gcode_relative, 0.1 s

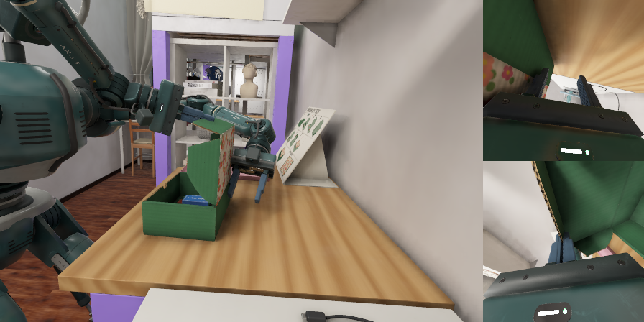R 453 80 232, 86 44 -27, -29 -3 -96, 2. L 547 81 61, -9 -76 -64, 100 -5 -7, 56. Base. Camera 648 -514 285, -18 96 -23, 98 20 5

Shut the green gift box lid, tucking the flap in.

T1 G91 G1 X-0.5 Y-0.3 Z-3.8 A0.4 B-4.0 C0.1 S0.5
